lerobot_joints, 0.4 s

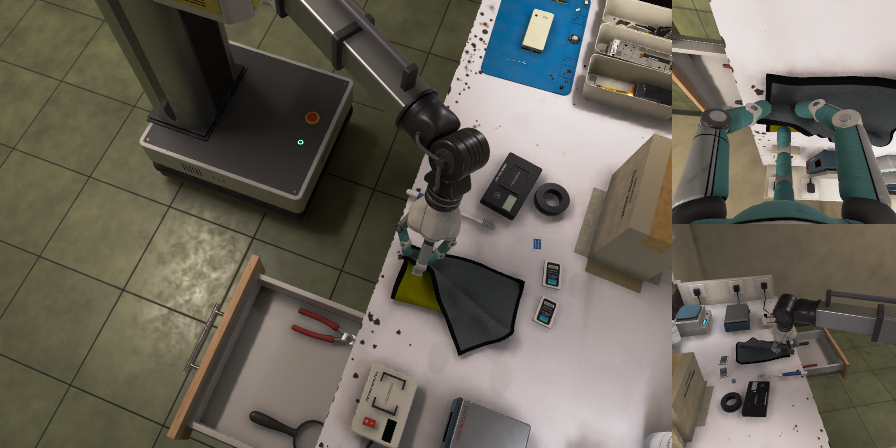R joints 32 141 141 -21 -77 -6, 663 -485 295, 0 -41 -91, 92 -36 17, 31, tips 0 -26 146, 20 12 146, -19 11 146. Torso joints 530. Camera 637 -836 1242, -14 35 -93, 93 36 0
{"j1.pos": 32.1, "j2.pos": 141.3, "j3.pos": 141.3, "j4.pos": -20.5, "j5.pos": -77.3, "j6.pos": -6.3, "grip.pos": 22, "thumb_x.pos": 0.0, "thumb_y.pos": -25.6, "thumb_z.pos": 146.5, "index_x.pos": 20.0, "index_y.pos": 11.6, "index_z.pos": 145.9, "middle_x.pos": -19.5, "middle_y.pos": 11.2, "middle_z.pos": 146.2, "t1.pos": 530.3}

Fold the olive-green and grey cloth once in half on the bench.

{"j1.pos": 31.8, "j2.pos": 140.4, "j3.pos": 140.4, "j4.pos": -21.6, "j5.pos": -76.9, "j6.pos": -5.8, "grip.pos": 29, "thumb_x.pos": 0.0, "thumb_y.pos": -28.6, "thumb_z.pos": 146.5, "index_x.pos": 25.0, "index_y.pos": 14.6, "index_z.pos": 145.9, "middle_x.pos": -25.5, "middle_y.pos": 14.2, "middle_z.pos": 146.2, "t1.pos": 531.5}
